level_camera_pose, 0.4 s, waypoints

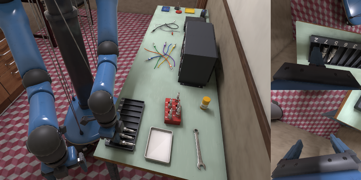R -231 619 210, 0 100 0, 95 0 33, 94. L -82 629 339, 13 99 -3, 23 0 97, 0. Camera 662, -1 72 70, 100 1 0
R442655303500600500595500533094 L479657335513599497523500597000

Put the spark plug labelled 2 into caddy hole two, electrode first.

R442655302 L490655332507600499524500597000
